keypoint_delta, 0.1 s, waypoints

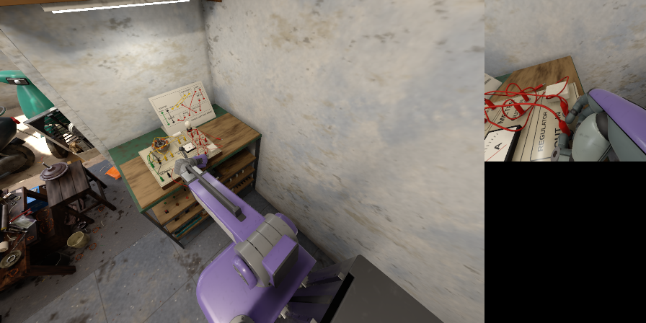R -269 753 677, -37 64 67, 92 15 37, 4, tips 17 31 104, 18 65 105, 7 36 87, -8 31 77, -18 31 69. Base. Head -42 50. Camera 1673, 0 76 65, 100 0 0

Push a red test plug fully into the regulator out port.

R492486500524511506516505502t500500500i501500500m500500500r499500500l500501501 B500500500
